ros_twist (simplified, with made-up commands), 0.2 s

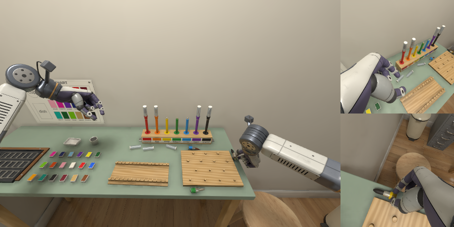R 590 -308 24, 40 35 -85, -4 -92 -40, 2, tips 15 34 125, 16 57 125, 7 44 67, -10 41 60, -21 41 54. L 585 280 262, -26 -57 -78, -95 31 8, 13, tips 15 -27 124, 15 -66 126, 6 -43 74, -10 -40 66, -21 -39 60. Base. Camera 139 1 558, 84 1 -55, 1 -100 0

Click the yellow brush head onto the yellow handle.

right_twist: {linear: {x: 0.000, y: 0.003, z: 0.010}, angular: {x: -0.02, y: 0.00, z: 0.01}}
right_gripper: {position: 0.000}
right_thumb: {thumb_x: 0.000, thumb_y: 0.000, thumb_z: 0.000}
right_index: {index_x: 0.000, index_y: 0.000, index_z: 0.000}
right_middle: {middle_x: 0.000, middle_y: 0.000, middle_z: 0.000}
right_ring: {ring_x: 0.000, ring_y: 0.000, ring_z: 0.000}
right_little: {little_x: 0.000, little_y: 0.000, little_z: 0.000}
left_twist: {linear: {x: 0.000, y: 0.000, z: 0.000}, angular: {x: 0.00, y: 0.00, z: 0.00}}
left_gripper: {position: 0.013}
left_thumb: {thumb_x: 0.000, thumb_y: 0.000, thumb_z: 0.000}
left_index: {index_x: 0.000, index_y: 0.000, index_z: 0.000}
left_middle: {middle_x: 0.000, middle_y: 0.000, middle_z: 0.000}
left_ring: {ring_x: 0.000, ring_y: 0.000, ring_z: 0.000}
left_little: {little_x: 0.000, little_y: 0.000, little_z: 0.000}
cmd_vel: {linear: {x: 0.000, y: 0.000}, angular: {z: 0.00}}
